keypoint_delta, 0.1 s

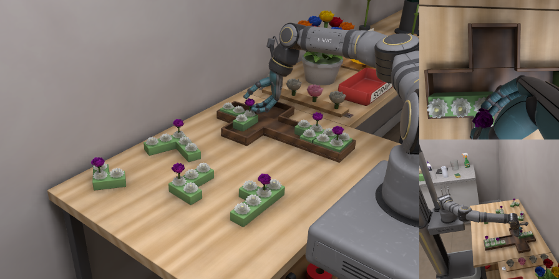R 109 572 1218, -85 52 -2, 52 86 2, 27, tips 12 19 104, 18 58 106, 4 59 105. Base. Camera 647, -1 49 87, 100 1 0

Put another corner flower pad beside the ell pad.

R500500500498496500503504500t500498500i500503500m500501500 B500500500
